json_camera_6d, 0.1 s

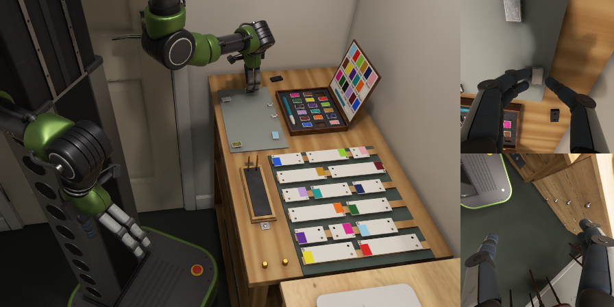R -224 165 789, 29 78 55, 83 8 -55, 126, tips 0 -75 146, 12 74 147, -12 74 147. L 69 -243 1431, -2 70 72, -22 -70 68, 24, tips 0 21 146, 12 -20 146, -12 -20 147. Base. Camera 1708, 2 -70 -71
{"right": {"position": [-0.224, 0.165, 0.789], "rotation": [0.469, -0.623, 0.626, 0.833, 0.076, -0.548], "gripper": 0.126, "thumb": [0.000, -0.075, 0.146], "index": [0.012, 0.074, 0.147], "middle": [-0.012, 0.074, 0.147]}, "left": {"position": [0.069, -0.243, 1.431], "rotation": [-0.976, 0.141, -0.165, -0.215, -0.702, 0.679], "gripper": 0.024, "thumb": [0.000, 0.021, 0.146], "index": [0.012, -0.020, 0.146], "middle": [-0.012, -0.020, 0.147]}, "base": [0.000, 0.000, 0.000]}

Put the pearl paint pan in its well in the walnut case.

{"right": {"position": [-0.224, 0.165, 0.789], "rotation": [0.469, -0.622, 0.627, 0.833, 0.077, -0.548], "gripper": 0.126, "thumb": [0.000, -0.075, 0.146], "index": [0.012, 0.074, 0.147], "middle": [-0.012, 0.074, 0.147]}, "left": {"position": [0.069, -0.235, 1.440], "rotation": [-0.975, 0.140, -0.175, -0.222, -0.700, 0.679], "gripper": 0.024, "thumb": [0.000, 0.021, 0.146], "index": [0.012, -0.019, 0.147], "middle": [-0.012, -0.021, 0.147]}, "base": [0.000, 0.000, 0.000]}
